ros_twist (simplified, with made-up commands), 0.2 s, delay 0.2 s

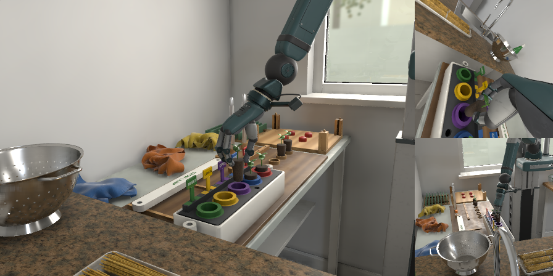R 511 -416 163, -5 -7 -100, 80 -60 0, 25, tips 15 25 124, 21 65 125, 4 66 125. Base. Camera 1188 -27 427, -79 -56 -26, -57 82 -4

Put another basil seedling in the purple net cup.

twist: {linear: {x: 0.000, y: 0.000, z: 0.000}, angular: {x: 0.00, y: 0.00, z: 0.00}}
gripper: {position: 0.010}
thumb: {thumb_x: 0.000, thumb_y: 0.000, thumb_z: 0.000}
index: {index_x: 0.000, index_y: 0.000, index_z: 0.000}
middle: {middle_x: 0.000, middle_y: 0.000, middle_z: 0.000}
cmd_vel: {linear: {x: 0.000, y: 0.000}, angular: {z: 0.00}}
